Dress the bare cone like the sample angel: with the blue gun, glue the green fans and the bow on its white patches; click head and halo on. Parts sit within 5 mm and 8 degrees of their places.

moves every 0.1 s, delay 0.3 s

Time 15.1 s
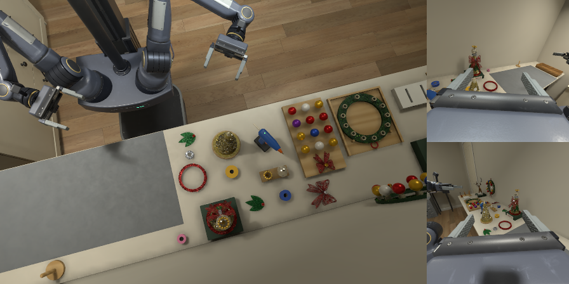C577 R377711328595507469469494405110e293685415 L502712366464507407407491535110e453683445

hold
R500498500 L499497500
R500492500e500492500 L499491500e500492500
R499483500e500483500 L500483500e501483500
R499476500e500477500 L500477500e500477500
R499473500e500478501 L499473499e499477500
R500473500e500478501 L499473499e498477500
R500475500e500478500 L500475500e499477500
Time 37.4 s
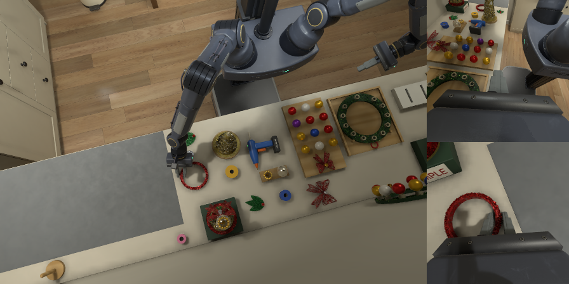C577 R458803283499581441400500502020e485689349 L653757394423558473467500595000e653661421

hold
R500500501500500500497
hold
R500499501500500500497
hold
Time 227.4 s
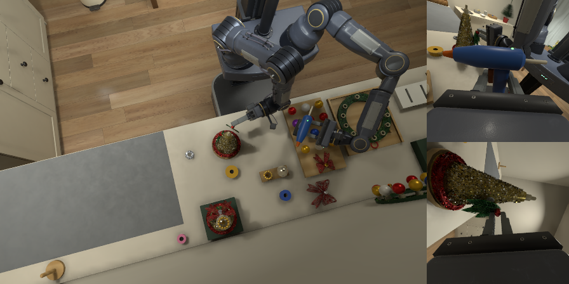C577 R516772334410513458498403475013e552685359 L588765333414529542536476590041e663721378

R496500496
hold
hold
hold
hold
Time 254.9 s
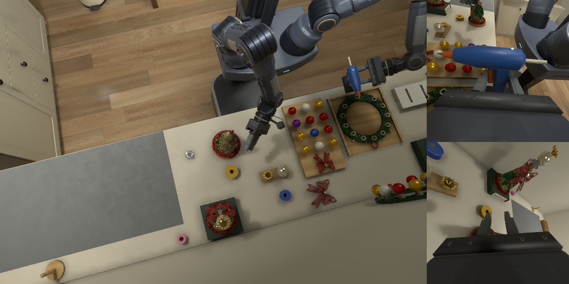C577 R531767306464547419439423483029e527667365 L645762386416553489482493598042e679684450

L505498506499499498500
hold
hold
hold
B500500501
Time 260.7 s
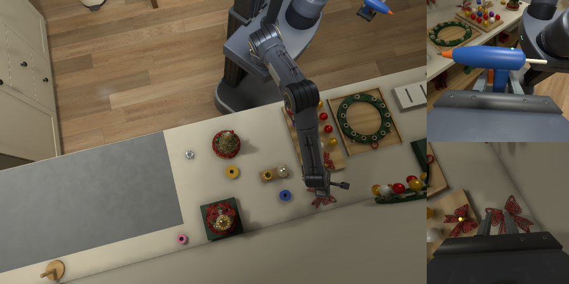C577 R621788269553584492485500401029e566695336 L677762473447557437423500564042e654678538

R505518494
R503513495
R502506498
hold
R500499500
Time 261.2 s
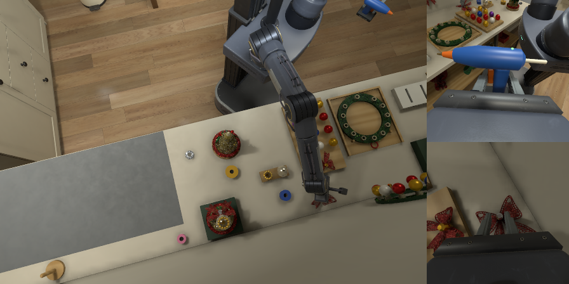C577 R624800265553584492485500401029e569708332 L677762473447557437423500564042e654678538

R499499500499500500497
hold
hold
hold
R499500501500500500497
hold
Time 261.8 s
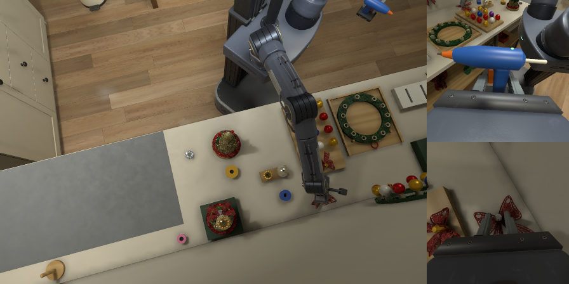C577 R624801264553584491485499401029e570709331 L677762473447557437423500564042e654678538

R499499501500500500497
hold
R500499500500500500497
hold
R499500500500499500497
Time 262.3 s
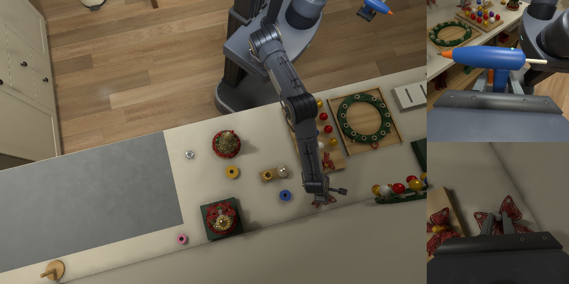C577 R624801264553584491485499401020e570709331 L677762473447557437423500564042e654678538

hold
R499499501
hold
hold
R499499500500500500496
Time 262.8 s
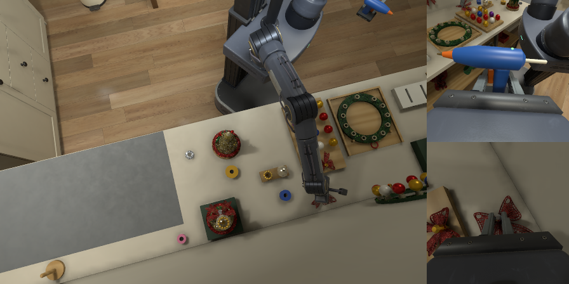C577 R624801264553584492486499401016e570710331 L677762473447557437423500564042e654678538

R499499500500500500509
R499498500
R499489501
R499476501500500499497
R496462502500500496509
R492453505500499493509
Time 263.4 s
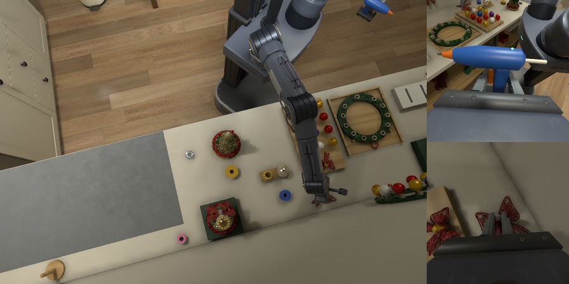C577 R624800264553584492486500401015e570710331 L677762473447557437423500564042e654678538

R485449508500498488500
R480448511501497484500
R477450512501496481500
R478450512500496481500
R479454511500496482500
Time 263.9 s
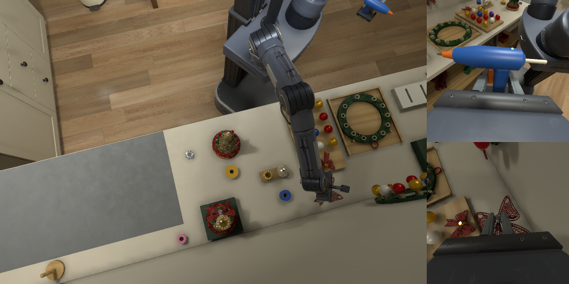C577 R621779266564577492487501401015e563696334 L677762473447557437423500564042e654678538

R481458510501497484500
R486470508501497488500
R491480505500498493500
R496491503500499497500
hold
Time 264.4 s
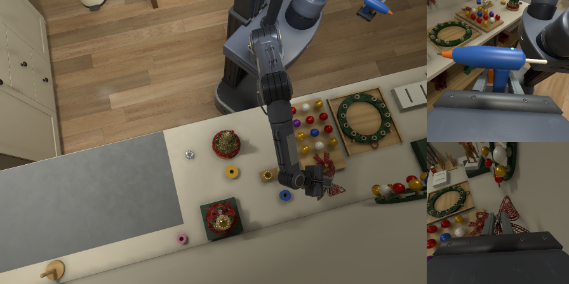C577 R610756272584554497494504400015e543685339 L677762473447557437423500564042e654678538

R499499501
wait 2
B500500498
B500501492
B500502482
B500503472
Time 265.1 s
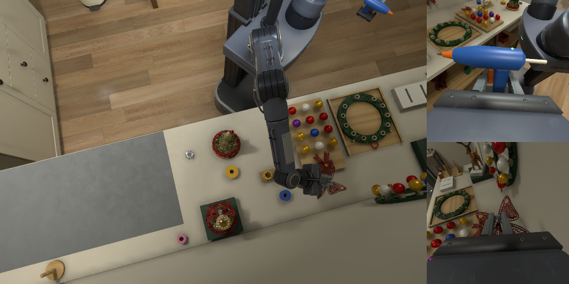C577 R609752273586550498495505400015e540684340 L677762473447557437423500564042e654678538

R499499501500500499500 B501504463
B501505454
B501506445
B501506439
B501507432
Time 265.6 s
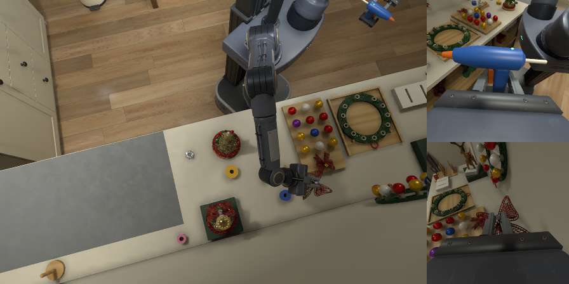C577 R593752271586550490486505401014e532684343 L679762464442557442429500570042e661678532

B501508425
B501508422
B502508417
B502508416
B501509416
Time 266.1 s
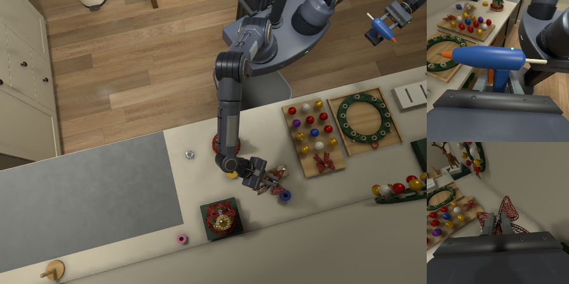C577 R550752273582550470463505407014e509684356 L680762440430557457448500585042e678678512

B501509416
B501509416
B502508420
B502508422
B501507429
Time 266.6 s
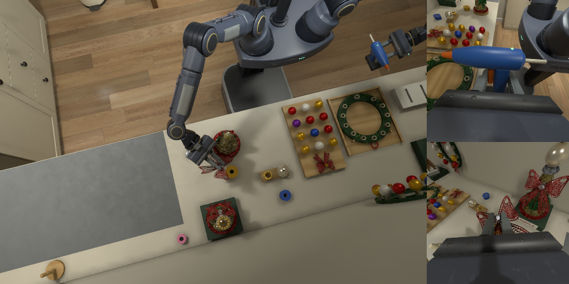C577 R499752290569550447437505423014e485684381 L673762410420557480476500597042e693678479

B501507435
B501506442
B501505448
B500504458
B500504466
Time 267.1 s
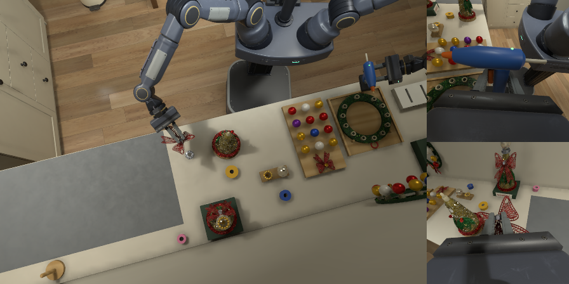C577 R460752316553550431419505442014e471684409 L659762386418557502502500600042e697678447

R500499501 B500503474
B500502485
hold
hold
R506496500498502499500 L489499500500502502500 B500500500
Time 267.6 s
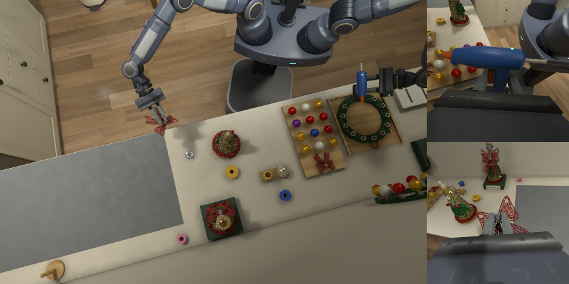C577 R444752333543550425412505453014e466684425 L651762376419557513515500599042e696678430

R512493499495505497500 L476499498501505503500
R519489499491508495500 L462499497502508505500
R524486498489509494500 L453499496502510507500
R528485498487510492500 L445498495503511508500e507524467
R529485499487510491500 L443498494503511508500e505527462
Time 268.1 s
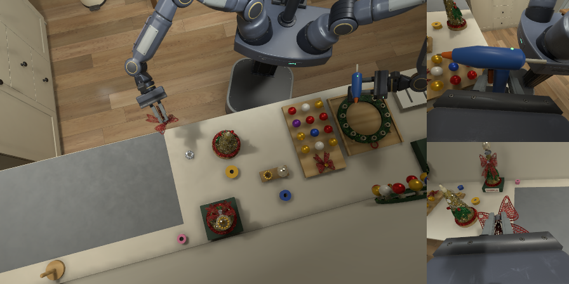C577 R447751333540545420410505457014e467682428 L644762375418554518520499598042e696679426

R528487500486510490500 L443498495503510508500e501527459
R528488501486510490500 L444498495503508507500e496526458
R527490502487509490500 L444499495503506506500e492526458
R526490503487508490500 L445499495503504506500e487524459
R526491503487507489500 L444498496504503506500e485525460
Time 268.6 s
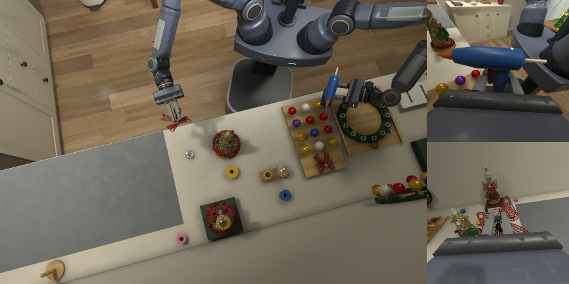C577 R461744332529519406404511473014e467678437 L615761372416541536539498592042e698691408

R525493504487507488500 L443498496504501505500
R523494505487506489500 L443498496504499504500
R520496505488505490500 L443499496505497504500
R514497504491503493500 L443499496506495503500e475523468
R509498503495502496500 L443499496506493502500
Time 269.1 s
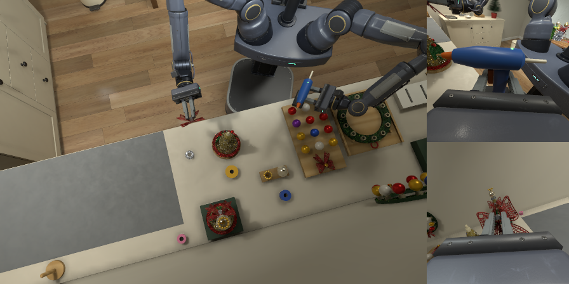C577 R475740333517493402405525482014e464681439 L586761370416530545545495589042e691704387

R505498503498501498500 L444498497506492502500
R502499502 L444498498506490501500
L443498497507488500500
L444499497508487500500
L443499497508486500500
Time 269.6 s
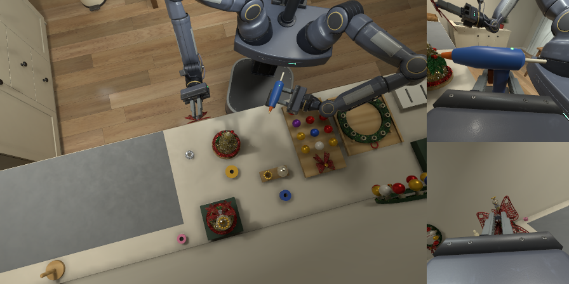C577 R480739334511481402407532484014e460688437 L556761369411522539537487592042e677714370

L444499497507486500500
L443499497508486499500
L445499496508486499500
L452501493507488500500
L463503488505490500500
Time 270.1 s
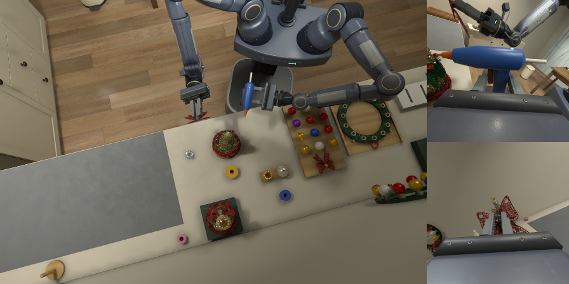C577 R480739334511481402407532484014e460688437 L526761368404519521516474595042e658725359

L477505481503493500500
L487506478
L496506478
L500505483500499500500
L502503490
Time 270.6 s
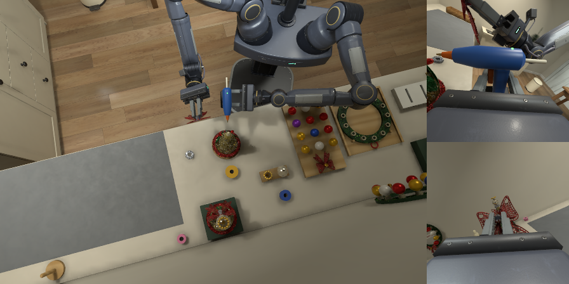C577 R479739334511481402407532484014e460688437 L505764362402518507500464593042e640737355

hold
hold
hold
hold
hold
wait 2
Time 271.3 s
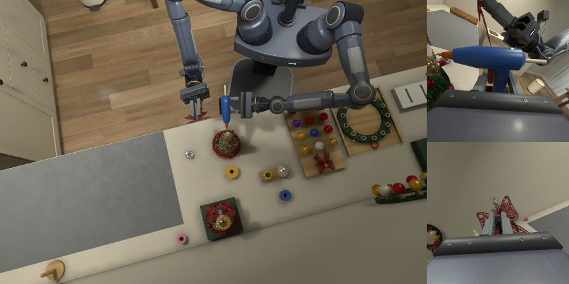C577 R480739334511481402407532484014e460688437 L504766356402519506499464593042e638736355

hold
R503498501 L502498500
R504498501
hold
L502499501
hold
L501499501500500500490
L500500500
L499501500
L499500500
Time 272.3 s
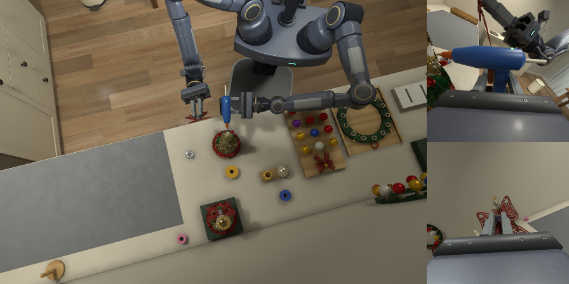C577 R480739334511481402407532484014e460687437 L505766356402519506499464593042e638736355

L500499501500500501490
L501499501500500501490
L502499501500500500490
L501498501500500500490
hold
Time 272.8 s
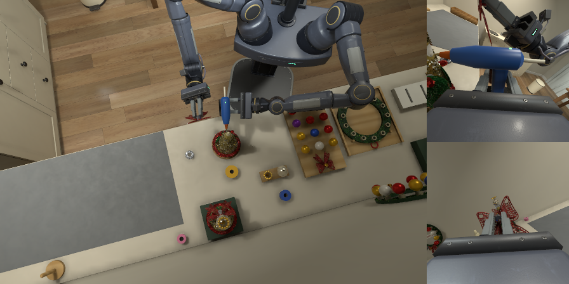C577 R480739334511481402407532484014e460687437 L504766356402518506499464593036e638736355

hold
hold
L502496500
L502493499
L502492500
L501493500
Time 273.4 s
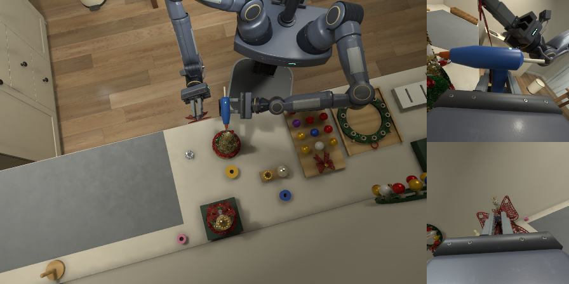C577 R480739334511481402407532484014e460687437 L504766356402518506499464593035e638736355

hold
hold
hold
L502499501500500500508
L502498502
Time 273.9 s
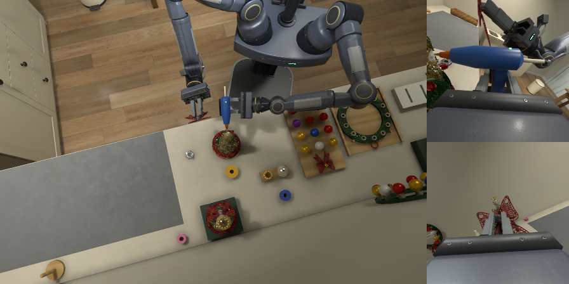C577 R480739334511481402407532484014e460687437 L504764355402518506499464593035e638734355

L501496506
L501494511499500501508
L501491519
L502490523500500500508
L501492517
L501496507500500500508
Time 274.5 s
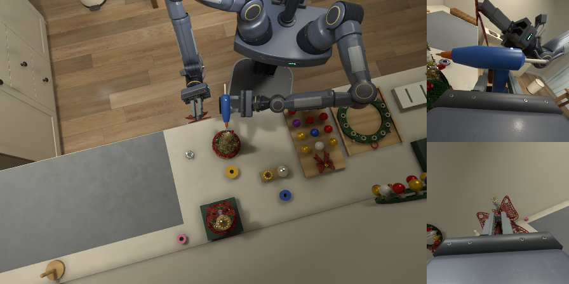C577 R480739334511481402407532484014e460687437 L504763357402518506499464593040e638734355

hold
hold
L530497498496502493500
R502500501499500500500 L558494495491503486500
R520512503496500499500 L568492493490503484500
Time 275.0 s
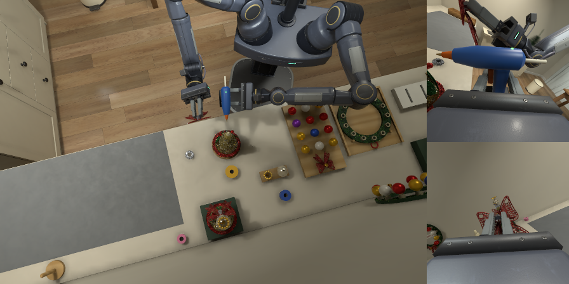C577 R480739334511481402407532484014e460687437 L504760363402519506499464593041e639735355

R545531505491499498500 L558494495491503486500
R559546503491503495500 L540496496494502490500e516448523
R563553499495508493500 L527497497496501493500e510468517
R548540493500508494500 L515498499498501496500
R525520487502503498500
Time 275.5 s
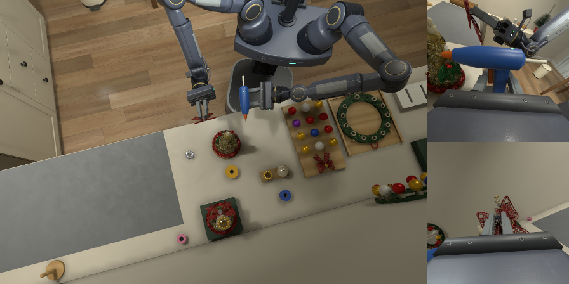C577 R489745335511475404407532481014e457697431 L527758361408538506497476597041e652703362

R508506486502500500500 L502499502
R503501489
R502500494
hold
hold
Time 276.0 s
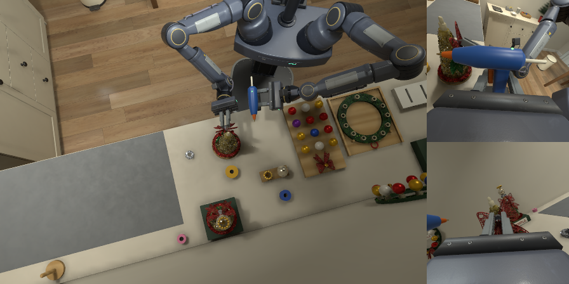C577 R508762330501472404408538488014e458724413 L535758360411544506497480598041e655694367

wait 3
R500500501
hold
hold
R500499501
hold
hold
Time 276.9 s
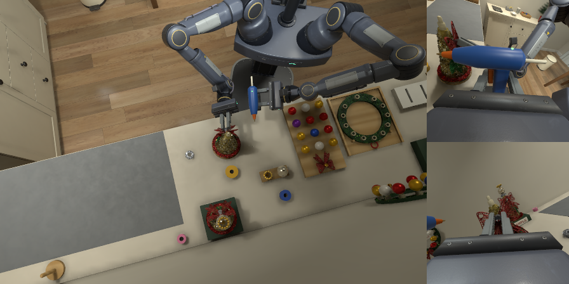C577 R508762328501472404408538488014e458724413 L535758360411544506497480598041e655694367

hold
hold
R501499500
hold
hold
R501499500
hold
hold
hold
R501500499
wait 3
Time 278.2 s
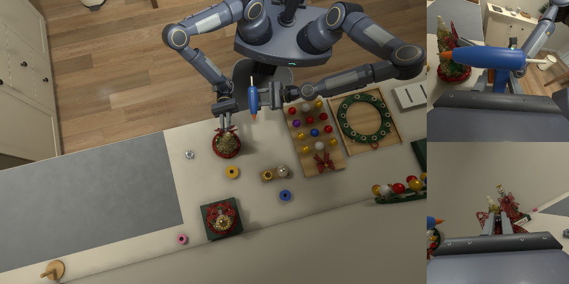C577 R508762328501472404408538488014e458724412 L535758360411544506497480598041e655694367

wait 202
R500499501
hold
R500498502
hold
hold
R501499502
hold
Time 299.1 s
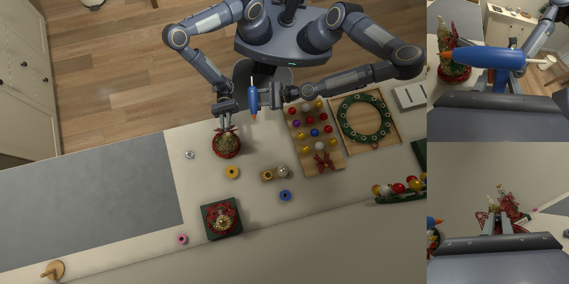C577 R508762328501472404408538488015e458724412 L535758360411544506497480598041e655694367

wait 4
R501499500500500500510
R501499500500500500507
R500499501
hold
hold
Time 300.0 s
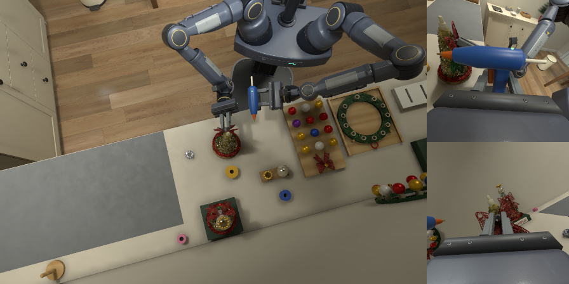C577 R508762328501472404408538488015e458724413 L535758360411544506497480598041e655694367

R501499501
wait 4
R501502510
R500505520500500501529 L500499500
R497508531501500501500 L498498496499496500500
R493508534503500501500 L496497491497492499500
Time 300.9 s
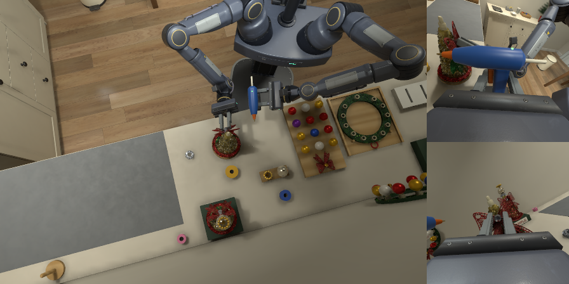C577 R508762328501472404408538488022e458724413 L535758360411544506497480598041e655694367

R481504521509498503500 L494497486496488498500
R469498502514496505500 L493496482496485497500
R462496490517496506500 L492496479495482497500
R464497487518497505500 L492495478495481497500
R467499486519497506500 L492495478494481497500
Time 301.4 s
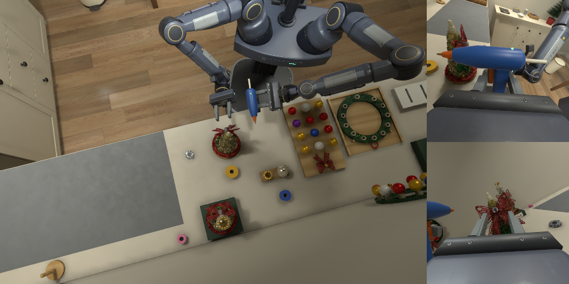C577 R504766341502478402408537489051e455721420 L533757356411546496487483598041e654694366

R472502486519498506500 L493495478494482497500
R477506486519499506500 L496498477494482498500
R482510486519500506500 L501502476494482500500e483511492
R486512485519500506500 L509509475493482502500e489522489
R488514485519500506500 L517516473491483504500
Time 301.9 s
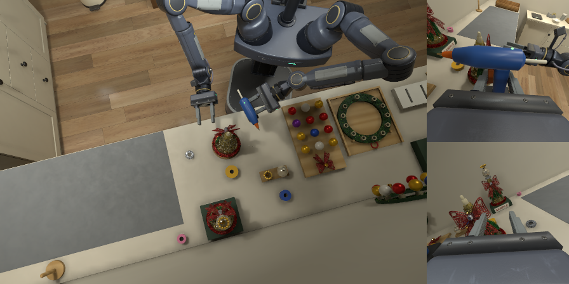C577 R486765334509511401405530495051e460693429 L528756345421549463455494589041e645693364

R489514485519500506500 L525523472490485506500
R489514485519501506500 L531528473490486508500
R488513486519501507500 L534531474490487510500
R488514487519500507500 L533531477490489509500
R488514487519500506500 L524530484492493506500
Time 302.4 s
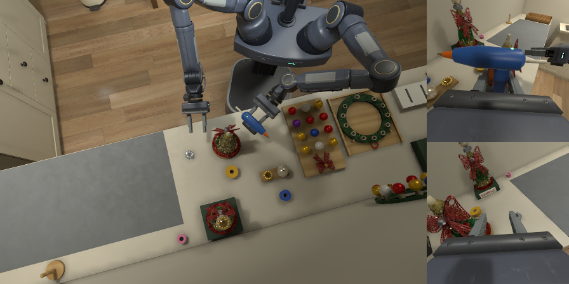C577 R478772326507544411402520503051e467684426 L533762331435539435430502571041e642707358

R488513488518501506500 L513529492495496503500
R488512488517501506500 L506526497498498502500
R489511489516500505500 L502522499
R492508492512500504500 L500515501
R496504496507500503500 L500509501
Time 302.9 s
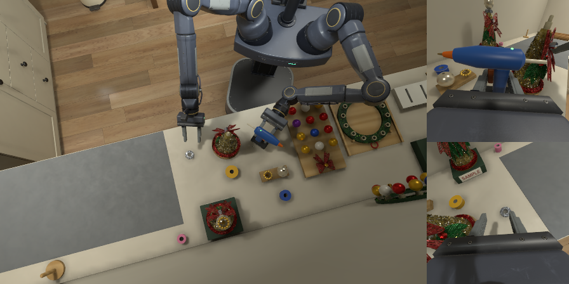C577 R471780318500572430401508508051e472684417 L547779320443521421419502559041e650733357

R499501499 L501503501
hold
hold
hold
hold
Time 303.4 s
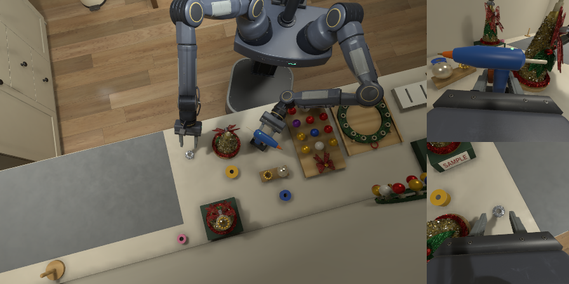C577 R467783314495583444400500509051e474688410 L547786320443520420419501558041e650740357

R501499501501500500500
hold
hold
hold
L501499501500500500500
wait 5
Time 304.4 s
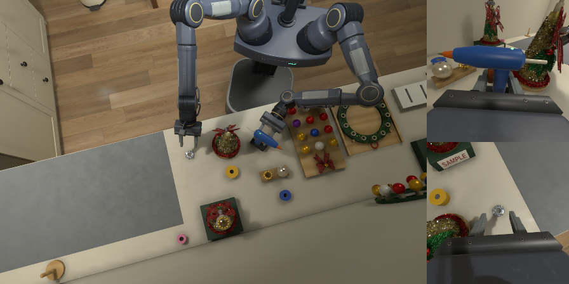C577 R467784314495583445400500509051e473688410 L547786320443520420419500558041e650740357

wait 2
R500509497 L501499501500500500529
R500519494
R500527491499500500500
R500527490
R500525491
R500523492
R500517493
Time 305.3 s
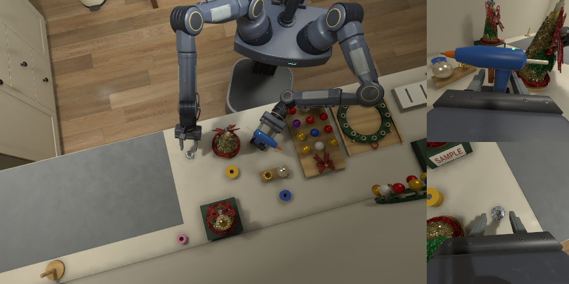C577 R467792311495583444400500509051e473693406 L547786320443520420419500558064e650740357

R500513495
R501507498
hold
hold
R500499501500500500497
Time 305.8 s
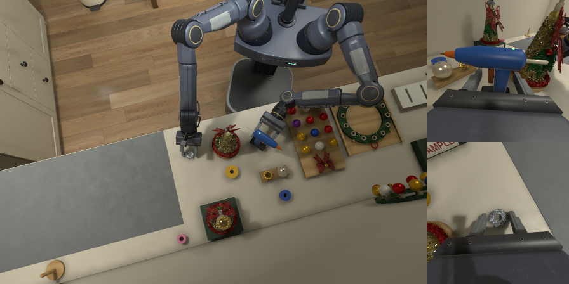C577 R467802307495583444400500509051e473703401 L547786320443520420419500558070e650740357

hold
hold
hold
hold
R501498501500500500497
hold
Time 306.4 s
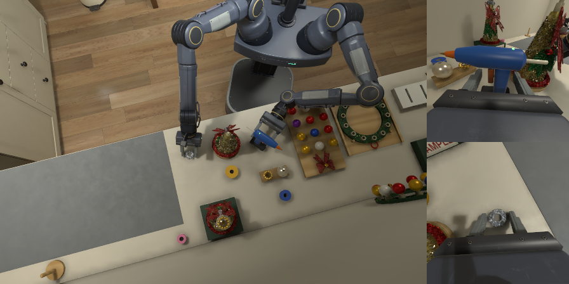C577 R466803307495583444400500509051e473704401 L547786320443520420419500558070e650740357

R501499501500500500497
hold
R501499501500500501497
hold
R501498500500500500497
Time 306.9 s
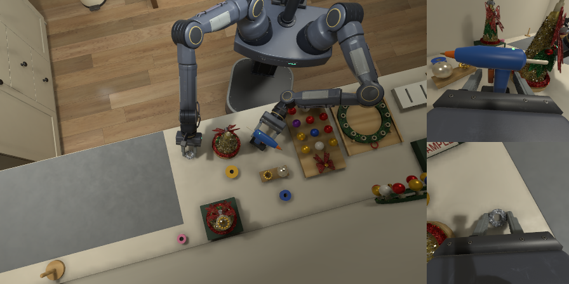C577 R467802307495583444400500509042e473704401 L547786320443520420419500558070e650740357

hold
R500499501500500500497
hold
hold
R501499501
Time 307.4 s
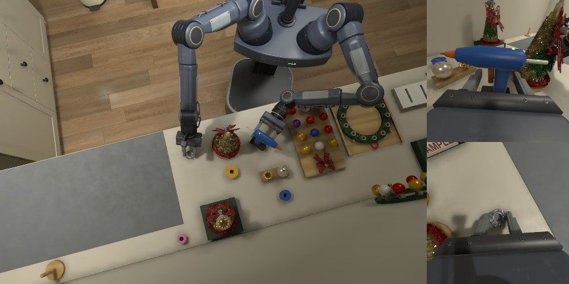C577 R467802307495583444400500509037e473704400 L547786320443520420419500558070e650740357

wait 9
R501489501 L506500509499500499500
R501477502 L513500518
R504462506 L518498526
R509456512 L520495528
R516454521501500499500 L522487528500501500500
R521458529502500499500e511458523 L525481525502502499497
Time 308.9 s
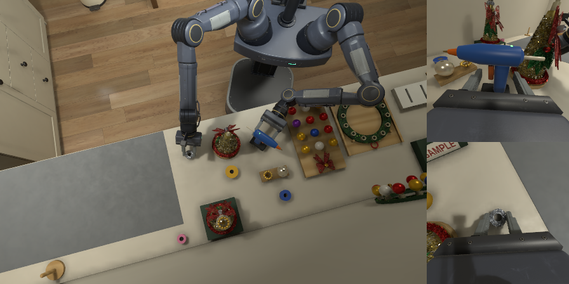C577 R467798307495583444400500509037e473701402 L549786323443520420419501558070e652740358

R523461532502499499500e514459525 L528487508507504496500
R525461531502499499500e514463527 L532499490511507494500
R527462528502499499500e514468527 L532508479514509493500
R530461525501498499500 L532510477515509492500
R534461521500497500500 L529508475515509491500
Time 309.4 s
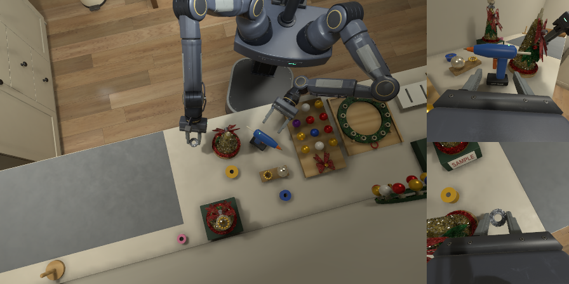C577 R475776318496584446400500509037e478680413 L561781334441525423420501561070e664732361

R536461517500497500500 L526507472514509490500
R538462511499497500500 L519503469513509489500
R539464507499496501500 L514499465512508488500
R538467504498496501500 L508493459511508486500
R535471502498497501500 L503489457510507485500
